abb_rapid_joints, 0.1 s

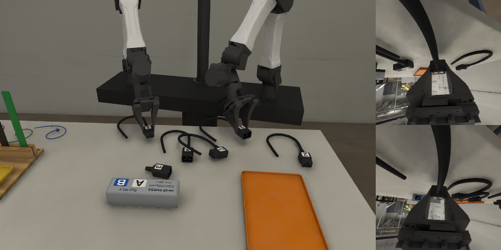R joints 31 14 133 -11 90 0, 406 -91 37, 59 36 -72, -52 85 0, 32. L joints 34 2 139 23 132 68, 335 217 47, 54 45 -72, -64 77 0, 34. Camera 1193 266 539, -84 -23 -49, -26 97 -1
T_ROB_R: MoveAbsJ [31.1,13.7,133.4,-11.1,90.0,-0.2], vmax, fine, tool0;
T_ROB_R: g_MoveTo 32.2;
T_ROB_L: MoveAbsJ [33.7,2.2,139.0,23.4,132.0,67.6], vmax, fine, tool0;
T_ROB_L: g_MoveTo 34.1;

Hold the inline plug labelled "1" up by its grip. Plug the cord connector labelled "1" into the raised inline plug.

T_ROB_R: MoveAbsJ [30.1,7.7,130.2,-2.8,86.9,-3.2], vmax, fine, tool0;
T_ROB_R: g_MoveTo 22.2;
T_ROB_L: MoveAbsJ [33.9,-5.0,137.1,25.8,129.6,58.6], vmax, fine, tool0;
T_ROB_L: g_MoveTo 24.1;
